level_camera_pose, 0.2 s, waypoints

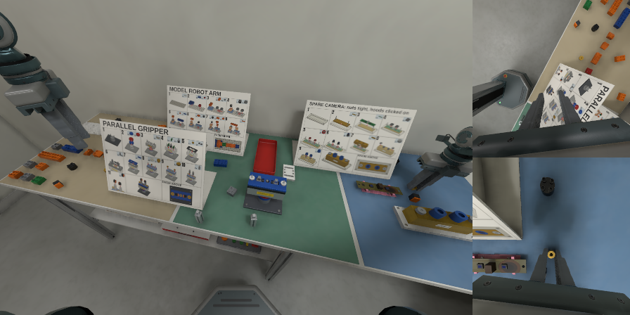R 753 593 400, 0 100 -1, 94 0 -33, 18. L -439 306 366, 0 100 0, -42 0 91, 37. Base. Head 0 46. Camera 613, 0 72 69, 100 0 0
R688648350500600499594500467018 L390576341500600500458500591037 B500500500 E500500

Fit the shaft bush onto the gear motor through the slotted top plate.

R688640350500600500594500467000
